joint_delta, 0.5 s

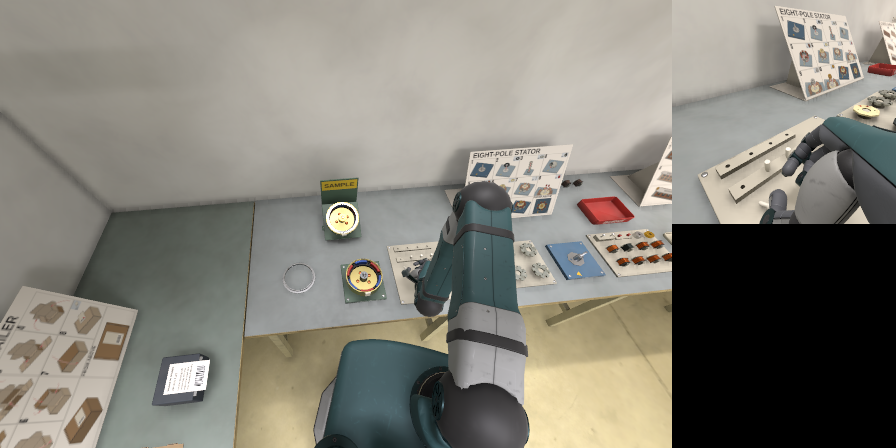R joints 1 76 122 -71 54, 507 31 852, 43 48 -76, 76 -65 2, 9, tips 17 29 106, 18 63 108, 6 43 73. Torso joints 817. Base. Head 14 55. Camera 10 190 1758, 56 14 -82, 24 -97 0

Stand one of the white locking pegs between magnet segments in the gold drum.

R499507490505505498t501502500i500500500m500500501 B500500500
